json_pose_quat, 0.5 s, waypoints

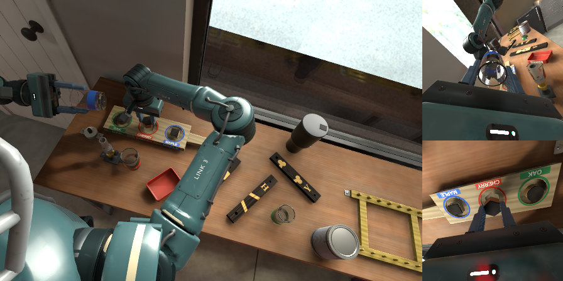R 485 -133 66, 0 -1 -100, 17 98 -1, 32. L 440 19 216, 0 -100 0, -65 0 -76, 53. Base. Camera 65 -270 783, 45 -11 -89, 4 -99 14
{"right": {"position": [0.485, -0.133, 0.066], "rotation": [0.001, -0.087, -0.996, 0.006], "gripper": 0.032}, "left": {"position": [0.440, 0.019, 0.216], "rotation": [0.243, 0.245, -0.664, 0.663], "gripper": 0.053}, "base": [0.000, 0.000, 0.000]}

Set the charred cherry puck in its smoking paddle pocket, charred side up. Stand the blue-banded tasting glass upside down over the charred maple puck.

{"right": {"position": [0.484, -0.132, 0.051], "rotation": [0.001, -0.091, -0.996, 0.006], "gripper": 0.029}, "left": {"position": [0.440, 0.019, 0.217], "rotation": [0.243, 0.245, -0.663, 0.664], "gripper": 0.051}}
